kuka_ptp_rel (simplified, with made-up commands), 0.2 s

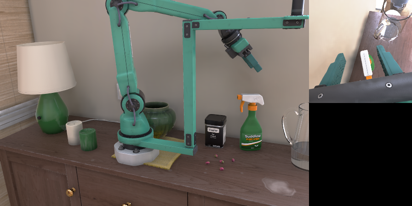R joints 63 -10 115 36 1, 202 -396 1129, 29 -56 -78, -90 -44 -1, 60. Camera -885 -524 1332, 86 42 -30, 43 -90 -5

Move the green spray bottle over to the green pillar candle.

PTP_REL {A1 -0.21, A2 4.34, A3 -4.62, A4 7.57, A5 -0.23}
